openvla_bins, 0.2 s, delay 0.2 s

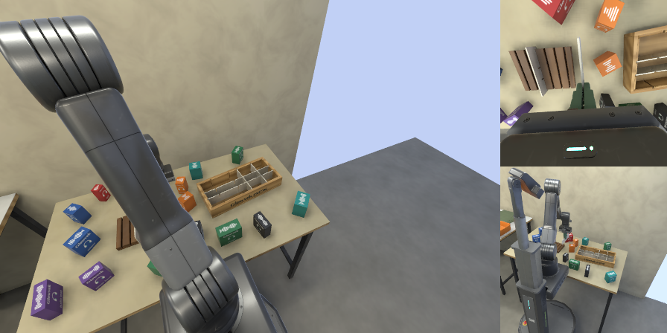R -329 105 769, -1 72 69, 90 -29 31, 2. Base. Camera 769, 0 -72 -70

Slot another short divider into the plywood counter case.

166 114 142 127 125 127 0 128 128 128
